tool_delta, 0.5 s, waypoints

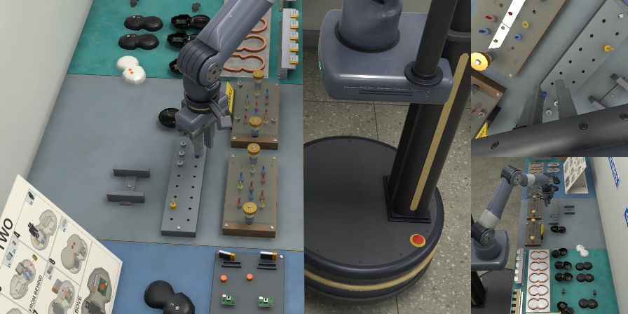R -63 992 934, 0 100 -1, -65 -1 -76, 20. Base. Camera 1902, 0 74 67, 100 0 0

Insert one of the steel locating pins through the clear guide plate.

R419479507501500441500 B500500500
